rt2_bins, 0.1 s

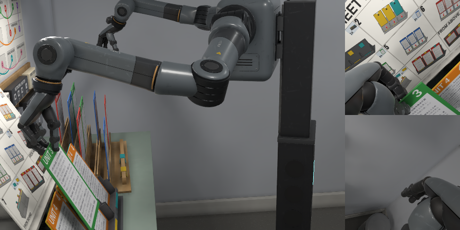R 723 -394 357, 0 0 -100, 91 -42 0, 96, tips 17 -13 122, 29 106 123, 6 107 125, -18 107 121. L 416 630 307, -37 -3 -93, -89 -26 36, 0, tips 16 -41 123, 24 -54 124, 6 -54 124, -13 -42 57. Base. Camera -176 1572 689, 29 -92 -28, -96 -29 -4

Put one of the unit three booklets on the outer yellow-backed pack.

0 128 128 128 128 128 128 0 128 128 128 128 128 128 128 128 128 128 128 128 125 140 124 128 128 130 255 128 128 128 128 128 128 128 128 128 128 128 128 128 128 128
